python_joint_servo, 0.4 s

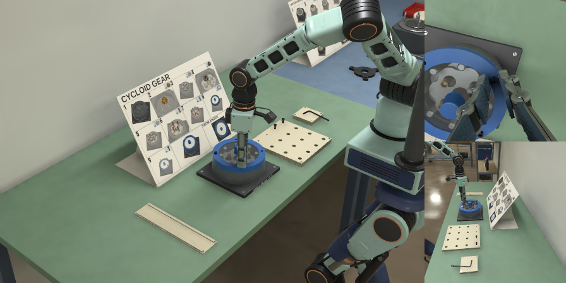R joints -87 41 -52 111 43 50 161, 343 328 86, 0 0 -100, -50 87 0, 18. Torso joints 376. Base. Camera -505 1442 1064, 55 -63 -55, -76 -65 0
arm.servo_j([-1.512, 0.712, -0.911, 1.942, 0.746, 0.868, 2.816])
arm.gripper.move(0.018)
torso.move(0.376)
base.move(0.000, 0.000, 0.000)

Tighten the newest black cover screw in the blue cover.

arm.servo_j([-1.375, 0.624, -0.715, 1.941, 0.566, 0.791, 2.047])
arm.gripper.move(0.019)
